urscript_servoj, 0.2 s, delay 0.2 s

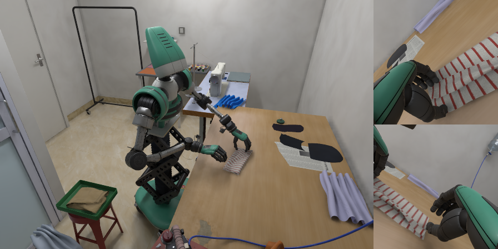R joints 0 43 -46 127 -53 -56 84, 438 -121 864, 68 1 -74, 74 0 68, 22, tips 15 28 124, 21 65 126, 4 65 126, -12 66 121, -27 67 109. L joints 35 34 -53 105 11 -62 49, 525 73 821, 16 -4 -99, -97 18 -17, 48, tips 15 -15 124, 21 -77 125, 4 -77 125, -13 -78 121, -27 -81 110. Torso joints 275. Base. Camera 616 -1192 1731, -30 81 -51, 94 34 -1
servoj([0.0054, 0.7497, -0.8041, 2.2118, -0.9328, -0.9776, 1.4607]) # right
rq_move(198) # right
set_thumb([0.015, 0.028, 0.124]) # right
set_index([0.021, 0.065, 0.126]) # right
set_middle([0.004, 0.065, 0.126]) # right
set_ring([-0.012, 0.066, 0.121]) # right
set_little([-0.027, 0.067, 0.109]) # right
servoj([0.6155, 0.5849, -0.9276, 1.8390, 0.1895, -1.0881, 0.8504]) # left
rq_move(129) # left
set_thumb([0.015, -0.015, 0.124]) # left
set_index([0.021, -0.077, 0.125]) # left
set_middle([0.004, -0.077, 0.125]) # left
set_ring([-0.013, -0.078, 0.121]) # left
set_little([-0.027, -0.081, 0.110]) # left
set_torso([0.275])
set_base([0.000, 0.000, 0.0000])

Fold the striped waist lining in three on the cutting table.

servoj([0.0058, 0.7500, -0.8038, 2.2126, -0.9317, -0.9779, 1.4598]) # right
set_thumb([0.015, 0.028, 0.125]) # right
set_ring([-0.013, 0.065, 0.121]) # right
set_little([-0.028, 0.067, 0.110]) # right
servoj([0.6806, 0.5646, -0.9365, 1.8213, 0.2671, -1.1533, 0.8227]) # left
rq_move(165) # left
set_thumb([0.015, -0.022, 0.124]) # left
set_index([0.021, -0.069, 0.125]) # left
set_middle([0.004, -0.070, 0.125]) # left
set_ring([-0.013, -0.070, 0.121]) # left
set_little([-0.027, -0.077, 0.110]) # left
